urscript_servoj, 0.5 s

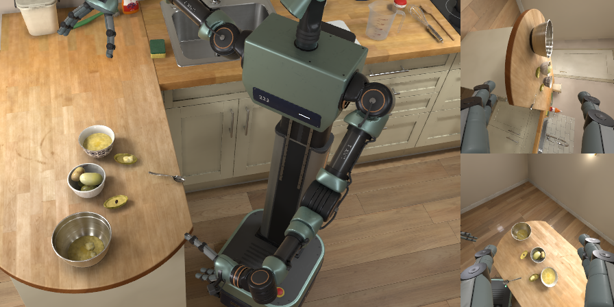R joints 44 109 109 -74 86 -78, 421 -479 600, 67 -3 -74, 6 -99 10, 126, tips 0 -75 146, 12 74 147, -12 74 147. L joints 38 -4 53 67 -93 89, 589 -21 151, -9 -93 -34, -7 -34 94, 126, tips 0 75 145, 12 -74 147, -12 -74 147. Torso joints 846. Camera 1249 416 1495, -58 -31 -75, -52 86 5
servoj([0.7597, 1.8987, 1.9087, -1.2872, 1.4960, -1.3658]) # right
rq_move(0) # right
set_thumb([0.000, -0.075, 0.146]) # right
set_index([0.012, 0.074, 0.147]) # right
set_middle([-0.012, 0.074, 0.147]) # right
servoj([0.6692, -0.0725, 0.9312, 1.1642, -1.6302, 1.5460]) # left
rq_move(0) # left
set_thumb([0.000, 0.075, 0.145]) # left
set_index([0.012, -0.074, 0.147]) # left
set_middle([-0.012, -0.074, 0.147]) # left
set_torso([0.846])

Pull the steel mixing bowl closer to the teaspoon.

servoj([0.7578, 1.9018, 1.9094, -1.2847, 1.4931, -1.3655]) # right
servoj([0.6798, -0.1438, 0.8539, 1.1097, -1.6345, 1.5139]) # left
